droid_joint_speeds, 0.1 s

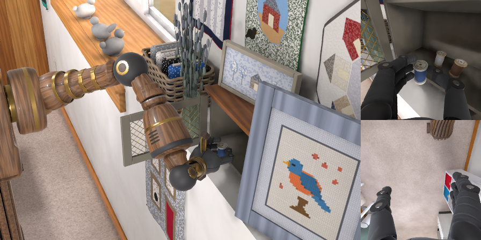R joints -6 144 118 -41 62 108, 435 -370 122, 0 0 -100, 0 100 0, 126, tips 0 -75 145, 23 74 147, 0 74 147, -23 74 147. L joints -47 134 84 -103 104 49, 401 731 95, -58 79 -19, 81 59 0, 26, tips 0 21 144, 23 -16 145, 0 -22 147, -23 -21 147. Torso joints 938. Camera 1622 80 1053, -78 33 -53, 39 92 0

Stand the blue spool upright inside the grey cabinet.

[0.01, 0.02, 0.01, 0.01, -0.01, 0.00, 0.00, 0.000, 0.000, 0.000, 0.000, 0.000, 0.000, 0.000, 0.000, 0.000, 0.000, 0.000, 0.000, 0.17, -0.40, -0.01, -0.44, 0.05, -0.15, 0.91, 0.000, 0.000, 0.000, 0.000, 0.000, 0.000, 0.000, 0.000, 0.000, 0.000, 0.000, 0.000, 0.000]
